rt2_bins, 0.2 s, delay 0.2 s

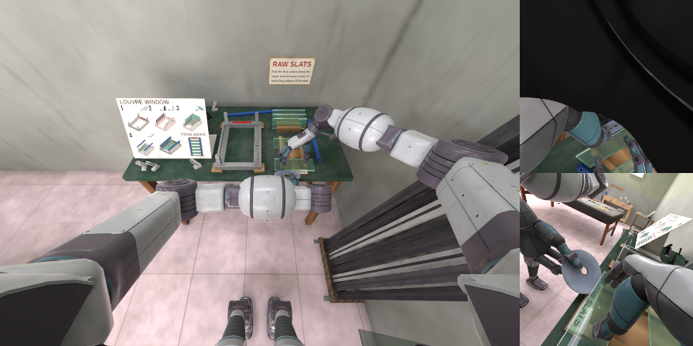R 673 -172 50, -20 2 -98, -10 99 4, 89, tips 21 3 153, 34 111 154, 9 112 155. L 559 -140 58, 97 9 -24, 25 -6 97, 3, tips 17 -43 153, 33 -67 155, 8 -67 153. Base. Head 0 54. Camera 112 2 726, 58 0 -81, 0 -100 0

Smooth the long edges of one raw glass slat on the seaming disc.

0 133 130 148 128 123 125 93 128 128 128 128 128 128 128 128 128 131 154 129 129 127 128 255 128 128 128 128 128 128 128 128 128 128 128 128 128 128
